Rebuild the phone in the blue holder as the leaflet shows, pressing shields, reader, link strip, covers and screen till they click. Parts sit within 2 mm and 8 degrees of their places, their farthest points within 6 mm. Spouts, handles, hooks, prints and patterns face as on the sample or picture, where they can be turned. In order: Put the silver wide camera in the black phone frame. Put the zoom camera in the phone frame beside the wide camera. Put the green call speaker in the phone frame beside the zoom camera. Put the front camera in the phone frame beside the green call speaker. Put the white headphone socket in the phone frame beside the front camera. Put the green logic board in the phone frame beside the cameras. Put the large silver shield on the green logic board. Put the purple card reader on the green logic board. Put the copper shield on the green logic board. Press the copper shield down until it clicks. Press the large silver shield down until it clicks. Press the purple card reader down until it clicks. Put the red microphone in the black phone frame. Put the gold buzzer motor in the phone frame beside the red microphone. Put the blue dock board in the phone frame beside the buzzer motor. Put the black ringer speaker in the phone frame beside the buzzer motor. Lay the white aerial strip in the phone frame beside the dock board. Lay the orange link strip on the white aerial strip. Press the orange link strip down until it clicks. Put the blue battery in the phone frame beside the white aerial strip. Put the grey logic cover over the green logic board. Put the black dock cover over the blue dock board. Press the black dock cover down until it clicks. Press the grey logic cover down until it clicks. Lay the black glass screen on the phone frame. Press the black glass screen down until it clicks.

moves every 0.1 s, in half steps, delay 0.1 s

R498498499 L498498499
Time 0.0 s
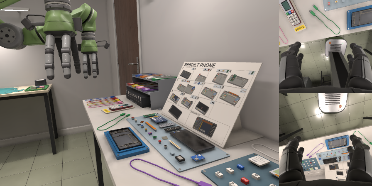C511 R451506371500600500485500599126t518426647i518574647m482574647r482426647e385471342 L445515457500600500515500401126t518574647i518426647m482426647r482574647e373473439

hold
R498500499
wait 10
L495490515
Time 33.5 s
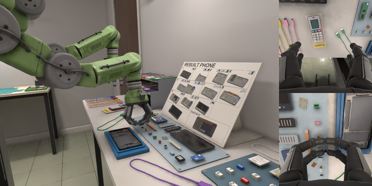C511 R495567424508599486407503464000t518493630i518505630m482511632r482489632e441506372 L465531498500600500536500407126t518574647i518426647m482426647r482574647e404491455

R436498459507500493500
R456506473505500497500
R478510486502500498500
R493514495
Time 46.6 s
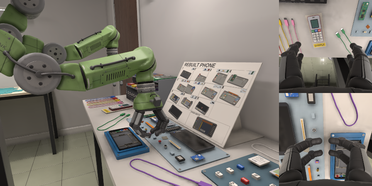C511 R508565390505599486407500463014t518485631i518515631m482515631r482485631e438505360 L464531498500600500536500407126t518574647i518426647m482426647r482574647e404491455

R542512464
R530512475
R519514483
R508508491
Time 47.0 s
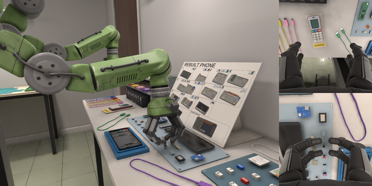C511 R518568382506599484407500463014t518485631i518515631m482515631r482485631e444506361 L464531498500600500536500407126t518574647i518426647m482426647r482574647e404491455

hold
R500498500
hold
hold
hold
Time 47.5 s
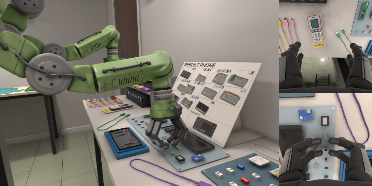C511 R520569381506599484407500463014t518485631i518515631m482515631r482485631e445506361 L464531498500600500536500407126t518574647i518426647m482426647r482574647e404491455

hold
R498504500
R498508500500502500500
R498508500
R498508500
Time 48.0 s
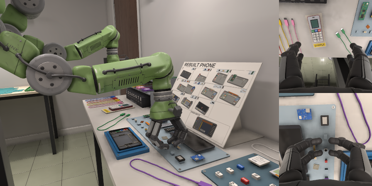C511 R520570381506599484407500464014t518485631i518515631m482515631r482485631e445506361 L464531498500600500536500407126t518574647i518426647m482426647r482574647e404491455

hold
R498502498
hold
Rt500506500i500495500m500495500r500505500
hold
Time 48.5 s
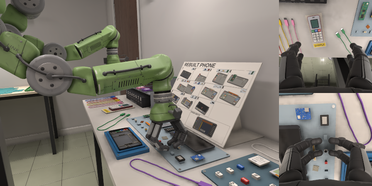C511 R520571381506599484407500464014t518485631i518515631m482515631r482485631e445507361 L464531498500600500536500407126t518574647i518426647m482426647r482574647e404491455

Ri500495500m500495500r500505500
Rt500504500i500495500m500495500r500506500
Rt500503500i500495500m500495500r500505500
Rt500503500i500495500m500498500r500503500
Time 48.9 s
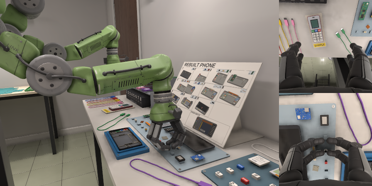C511 R520571381506599484407500464003t518491631i518510631m482510631r482490631e445507361 L464531498500600500536500407126t518574647i518426647m482426647r482574647e404491455

Ri500498500m500498499r500502499
Rt500501499i500497498m500495497r500505497
Rt500500498
Rr500505497
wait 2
R498490500
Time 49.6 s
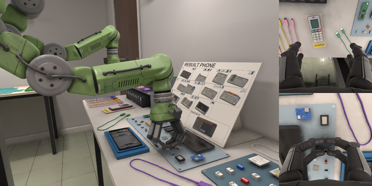C511 R520571381506599484407500464000t518492630i518506630m482510632r482491632e445507361 L464531498500600500536500407126t518574647i518426647m482426647r482574647e404491455

R496482501
R482482509
R464486523
R445486538
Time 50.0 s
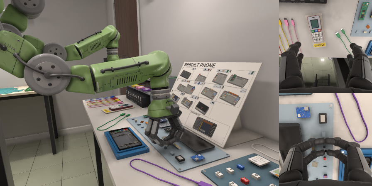C511 R517568383506599484407500464000t518492630i518506630m482510632r482491632e443506361 L464531498500600500536500407126t518574647i518426647m482426647r482574647e404491455

R429486549
R418488556
R414492557
R413494559
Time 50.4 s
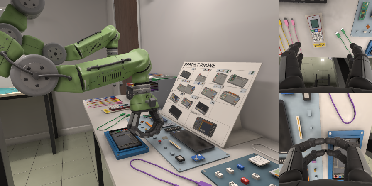C511 R501565394507598484407501464000t518492630i518506630m482510632r482491632e435506359 L464531498500600500536500407126t518574647i518426647m482426647r482574647e404491455

R416496557
R422498554
R431502548
R443504539
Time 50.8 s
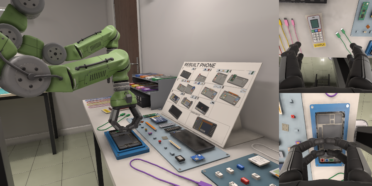C511 R482565407507598484407501464000t518492630i518506630m482510632r482491632e429507357 L464531498500600500536500407126t518574647i518426647m482426647r482574647e404491455

R452506531
R464508523
R475508516
R487510508
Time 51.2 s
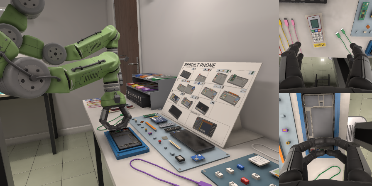C511 R474567413506598484407500464000t518492630i518506630m482510632r482491632e429508358 L464531498500600500536500407126t518574647i518426647m482426647r482574647e404491455

R496512501
R500510500
R500506498
R498504498500498500500
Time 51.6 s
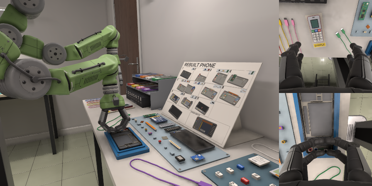C511 R474569413506599484407500464000t518492630i518506630m482510632r482491632e429509358 L464531498500600500536500407126t518574647i518426647m482426647r482574647e404491455

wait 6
Ri500499499m500496497r500504497
Rt500498500i500503500m500499498r500501498
Rt500496501i500506501m500502499r500498499
Rt500495501i500507501m500503500r500496500
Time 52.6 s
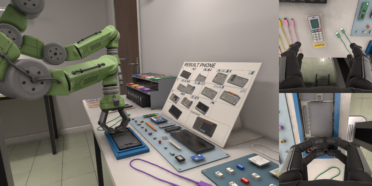C511 R474569413506598484407500463001t518491630i518508630m482510631r482490631e429509358 L464531498500600500536500407126t518574647i518426647m482426647r482574647e404491455

Rm500503500r500496500
hold
Rr500499500
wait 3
R498490498
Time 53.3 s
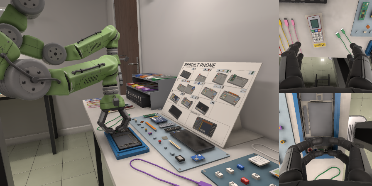C511 R474569413506598484407500463010t518487631i518513631m482513631r482487631e429509358 L464531498500600500536500407126t518574647i518426647m482426647r482574647e404491455

R498482500500502500500t500498500i500502500m500502500r500498500
R501484504500512500500t500497500i500503500m500503500r500497500
R504490511500524500500
R507494517500532500500
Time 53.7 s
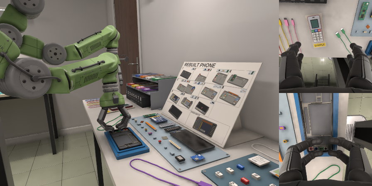C511 R474567414506599484406500467013t518485631i518514631m482515631r482485631e429508359 L464531498500600500536500407126t518574647i518426647m482426647r482574647e404491455

R511494522500536500500e520492530 Le500502500
R512494526500536500500e521492532
R512496528500536500500e521498532
R512496528500536500500e521498532
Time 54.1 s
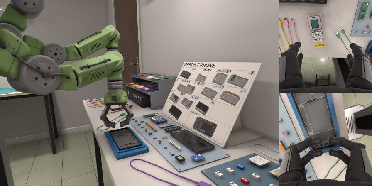C511 R476566419501598483400500492016t518484631i518516631m482516631r482484631e433507365 L464531498500600500536500407126t518574647i518426647m482426647r482574647e405492455

R512496528502536500500
R512496528502536500500
R511498530500536498500
R513498531500536498500
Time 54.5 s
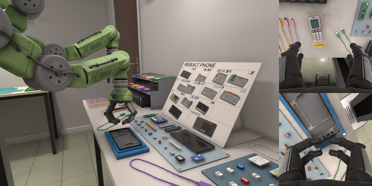C511 R479565426496598483403500523016t518484631i518516631m482516631r482484631e439506373 L464531498500600500536500407126t518574647i518426647m482426647r482574647e404492455

R513498531500534500500
R513500531500534500500
R513502531502536500500
R513502531502536500500
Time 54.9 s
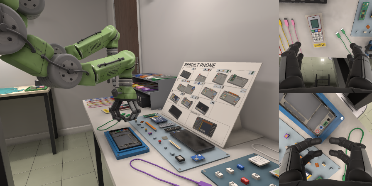C511 R482565432492598484411500545016t518484631i518516631m482516631r482484631e443506379 L464531498500600500536500407126t518574647i518426647m482426647r482574647e404492455

R513502531502536498500
R513502531500536498500
R513502531500536500500
R514504529502536500500
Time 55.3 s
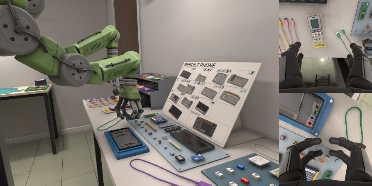C511 R485566440488598487427500568016t518484631i518516631m482516631r482484631e448506385 L464531498500600500536500407126t518574647i518426647m482426647r482574647e404492455

R512506526502536498500
R509504522502534498500
R505504517502534500500
R504504513500530500500
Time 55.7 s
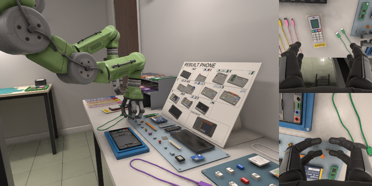C511 R487567446485598491448500585016t518484631i518516631m482516631r482484631e452505389 L464531498500600500536500407126t518574647i518426647m482426647r482574647e404492455

R503504509500522500500
R501502504502512498500
hold
R498498498500500500500
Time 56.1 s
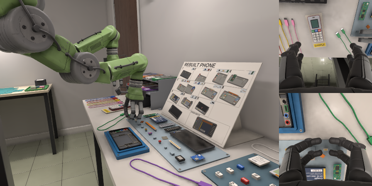C511 R488569449484599494464500593016t518484631i518516631m482516631r482484631e453505390 L464531498500600500536500407126t518574647i518426647m482426647r482574647e404492455

hold
hold
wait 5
R499498496
hold
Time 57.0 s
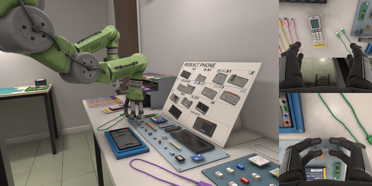C511 R488568449484599494463500593016t518484631i518516631m482516631r482484631e453505390 L464531498500600500536500407126t518574647i518426647m482426647r482574647e404492455

hold
hold
R498504498
R500508498
R500508498
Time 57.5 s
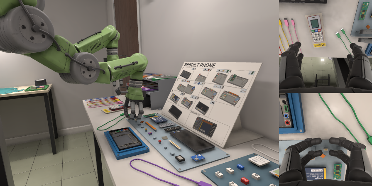C511 R488569448484598493463500593016t518484631i518516631m482516631r482484631e453505390 L464531498500600500536500407126t518574647i518426647m482426647r482574647e404492455

R500504498
R498502498
hold
hold
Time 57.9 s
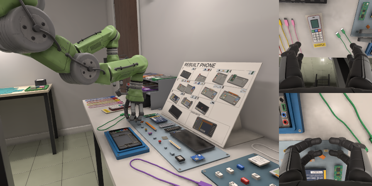C511 R488570448484598493463500593016t518484631i518516631m482516631r482484631e453506390 L464531498500600500536500407126t518574647i518426647m482426647r482574647e404492455

R498500500t500504500i500497500m500497500r500503500
Rt500506500i500494500m500495500r500505500
Rt500506500m500495500r500505500
Rt500504500i500494500m500495500r500506500
Rt500503500i500494500m500495500r500506500
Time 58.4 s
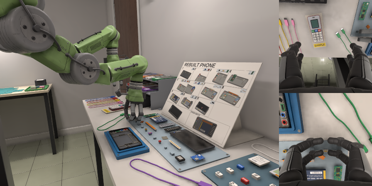C511 R488571449484598493463500593005t518490631i518511631m482512631r482488631e453506390 L464531498500600500536500407126t518574647i518426647m482426647r482574647e404492455

Rt500503500i500494499m500499499r500501499
Rt500504500
Rt500504499
Rt500500499i500497499m500495498r500505498
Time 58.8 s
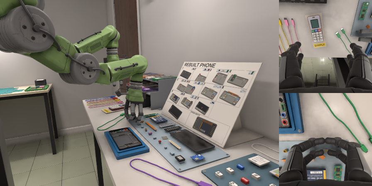C511 R488571449484599494463500593000t518493631i518506631m482512631r482488631e453506390 L464531498500600500536500407126t518574647i518426647m482426647r482574647e404492455

Rt500500498i500496498m500494498r500506498
hold
Ri500497498
Rr500506497
R498498498
R498490498
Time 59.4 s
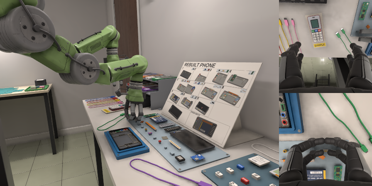C511 R488570449484599494463500593000t518492630i518505630m482512632r482488632e453506390 L464531498500600500536500407126t518574647i518426647m482426647r482574647e404492455

R497482495
R489482482504500501500
R477486464506500501500
R465488444506500499500
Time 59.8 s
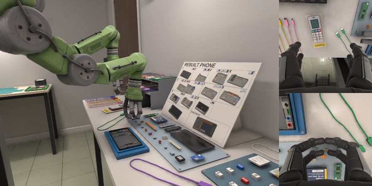C511 R486567445484599496464498593000t518492630i518505630m482512632r482488632e450508385 L464531498500600500536500407126t518574647i518426647m482426647r482574647e404492455

R455490428508500499500
R450492419508500501500
R446492418508500501500
R449496425508500501500
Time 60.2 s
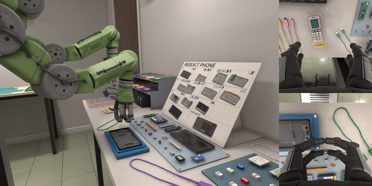C511 R475565429484599503464492593000t518492630i518505630m482512632r482488632e437514367 L464531498500600500536500407126t518574647i518426647m482426647r482574647e404492455

R456500432506500503500
R463502443506500503500
R469506454506498501500
R477508466506498501500
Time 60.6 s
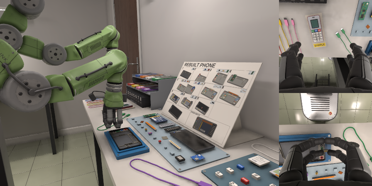C511 R467565417484598508463486592000t518492630i518505630m482512632r482488632e427516354 L464531498500600500536500407126t518574647i518426647m482426647r482574647e405492455

R486510475504500501500
R492510487502500500500
R495512495
R498512500
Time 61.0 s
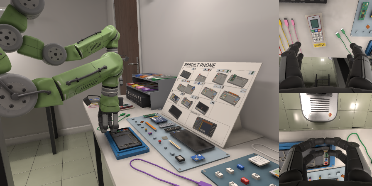C511 R465567413483598511463484592000t518492630i518505630m482512632r482488632e424516351 L464531498500600500536500407126t518574647i518426647m482426647r482574647e405492455

R500508500
hold
R498500498
hold
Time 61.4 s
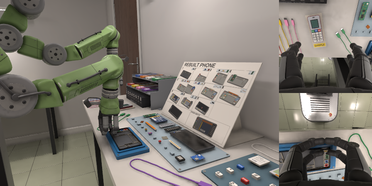C511 R465569413483598510463484592000t518492630i518505630m482512632r482488632e424517351 L464531498500600500536500407126t518574647i518426647m482426647r482574647e405492455

R498500500
hold
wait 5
R498498498502500502500
R500496500502502502500
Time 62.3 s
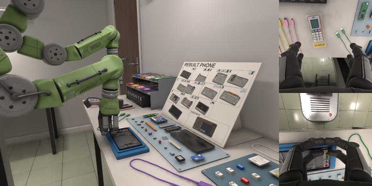C511 R465569413483598510463484592000t518492630i518505630m482512632r482488632e424517351 L464531498500600500536500407126t518574647i518426647m482426647r482574647e405492455

R500498500
hold
R498502498
hold
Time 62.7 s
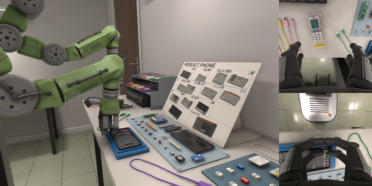C511 R465569414482598511464483592000t518492630i518505630m482512632r482488632e424517351 L464531498500600500536500407126t518574647i518426647m482426647r482574647e405492455

hold
hold
R498496500
Rt500501499
hold
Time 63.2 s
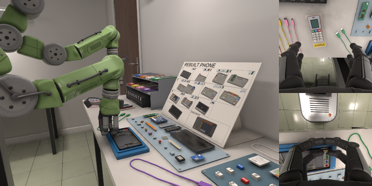C511 R465569414482598511464483592000t518492630i518505630m482512632r482488632e424517351 L464531498500600500536500407126t518574647i518426647m482426647r482574647e405492455

R498500498
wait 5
R498500500
hold
hold
Rm500495497
Rt500499500i500501500m500497498r500504498
Rt500496500i500507500m500500498r500500498
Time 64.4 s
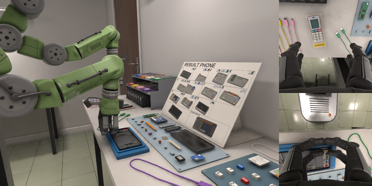C511 R465569414482598511464483592000t518491630i518505630m482512632r482488632e424517351 L464531498500600500536500407126t518574647i518426647m482426647r482574647e405492455

Rt500493501i500510501m500503499r500497499
Ri500509500m500503499r500496499
Rm500503500
hold
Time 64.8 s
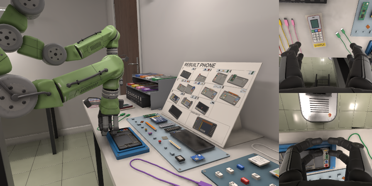C511 R465569414482598511464483592013t518485631i518514630m482515631r482485631e424517351 L464531498500600500536500407126t518574647i518426647m482426647r482574647e405492455

Ri500501500
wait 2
R500490498
R502482500t500498500i500503500m500503500r500498500
R510482514498500500500t500493500i500508500m500507500r500493500
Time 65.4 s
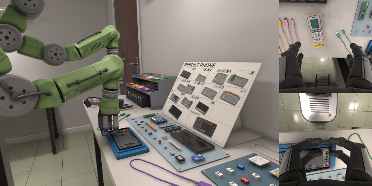C511 R465568414482598511464483592015t518484631i518515630m482516631r482484631e424516351 L464531498500600500536500407126t518574647i518426647m482426647r482574647e405492455

R522486528496500497500i500507500
R535488546497500495500
R547490560497500493500
R554492568497500493500
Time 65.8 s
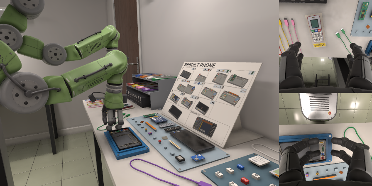C511 R472565421484598509464486592028t518478631i518522630m482522631r482478631e433515361 L464531498500600500536500407126t518574647i518426647m482426647r482574647e405492455

R556494568497500493500
R556496570499500494500
R557498570499500494500
R557498570499502494500
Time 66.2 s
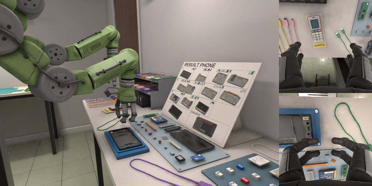C511 R484564437488599506463490592029t518477631i518522630m482522631r482477631e445512376 L464531498500600500536500407126t518574647i518426647m482426647r482574647e404492455

R557500570497502491500
R557504570497500491500
R556506568499500492500
R553508563499500492500
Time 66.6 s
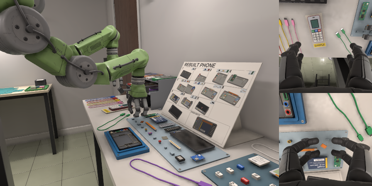C511 R497565453493600503463495593029t518477631i518522630m482522631r482477631e456504392 L464531498500600500536500407126t518574647i518426647m482426647r482574647e404492455

R546508556499500494500
R537510547499500494500
R530512537499500492500
R522512526
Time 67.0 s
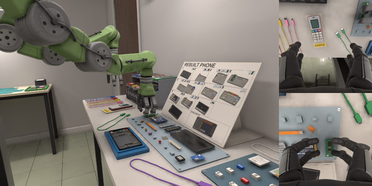C511 R507568465497600500463499593029t518477631i518522630m482522631r482477631e464494404 L464531498500600500536500407126t518574647i518426647m482426647r482574647e404492455

R514510516501500494500
R507506507
hold
R499500496
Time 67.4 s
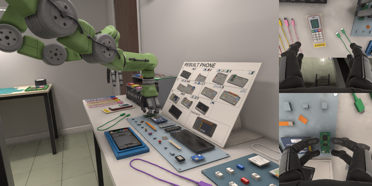C511 R510570468500600500463500593029t518477631i518522630m482522631r482477631e465490407 L464531498500600500536500407126t518574647i518426647m482426647r482574647e404492455

R499498496500500500500
hold
hold
hold
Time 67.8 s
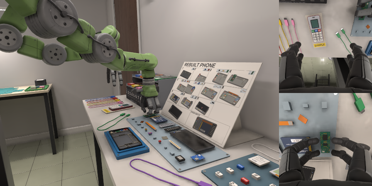C511 R510570468500600500463500593029t518477631i518522630m482522631r482477631e465490407 L464531498500600500536500407126t518574647i518426647m482426647r482574647e404492455

R498504498500502500500
R498510498
R498510498
R499508496
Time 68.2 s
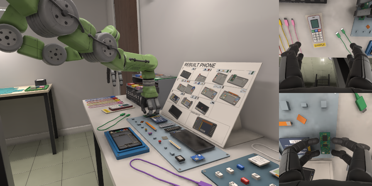C511 R510572468500600500464500593029t518477631i518522630m482522631r482477631e466490408 L464531498500600500536500407126t518574647i518426647m482426647r482574647e404492455

R498504498
hold
hold
Rt500504500i500497500m500497500r500503500
Rt500506500i500495500m500495500r500505500
